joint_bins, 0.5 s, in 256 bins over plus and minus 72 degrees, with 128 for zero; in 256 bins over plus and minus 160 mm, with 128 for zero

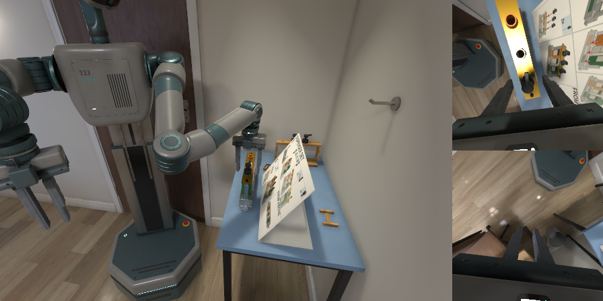R joints 90 24 -89 102 -89 91 -123, 582 -58 1066, 0 0 -100, -36 93 1, 26. L joints 66 -8 95 133 -67 -100 -155, 303 507 925, -1 0 -100, 51 86 0, 74. Torso joints 800. Base. Camera 1012 246 1431, -85 20 -48, 23 97 -1

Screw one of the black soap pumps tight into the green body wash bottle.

128 128 128 128 128 128 128 53 142 131 140 128 124 143 220 147 128 128 128 128
